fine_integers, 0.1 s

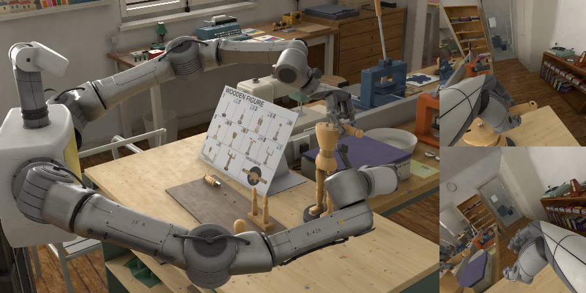R 872 -155 281, 14 91 -39, 99 -15 0, 39, tips 14 23 134, 26 78 136, 7 78 135, -11 43 71. L 874 32 329, 21 -44 -87, -89 -45 0, 8, tips 16 -33 134, 17 -66 135, 7 -49 68, -11 -47 60. Base. Camera 328 -1374 939, 12 91 -40, 99 -15 -5
87187,-15503,28084,-16323,-14027,-10833,3859,1403,2302,13423,2575,7779,13565,657,7784,13517,-1071,4338,7140,87367,3239,32910,23889,-14756,6168,843,1568,-3290,13384,1675,-6647,13521,713,-4860,6777,-1078,-4671,6034,0,0,0

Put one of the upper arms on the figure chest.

87189,-15556,28076,-16328,-14028,-10833,3862,1436,2304,13427,2578,7864,13498,655,7787,13514,-1074,4359,7144,87338,3142,32604,23888,-14759,6163,0,1664,-4484,13009,1862,-5551,13132,708,-4862,6770,-1077,-4678,6034,2,-2,4
